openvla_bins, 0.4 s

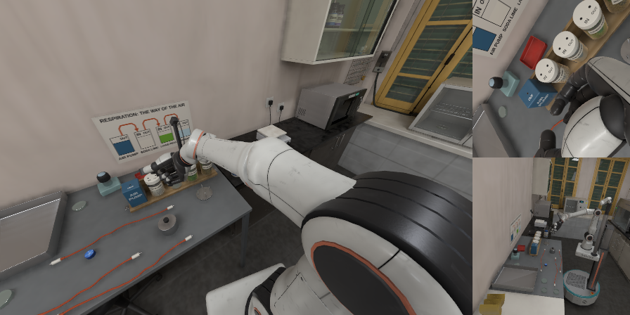R -338 62 599, -92 39 1, 5 10 99, 13, tips 25 42 154, 25 91 156, 9 62 106, -14 57 94, -30 56 85. Base. Camera 719, 0 -79 -62

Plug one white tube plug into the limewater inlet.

76 175 101 150 88 113 25 128 128 128 128 128 128 128 128 128 128 128 128 128 128 128 128 128 128
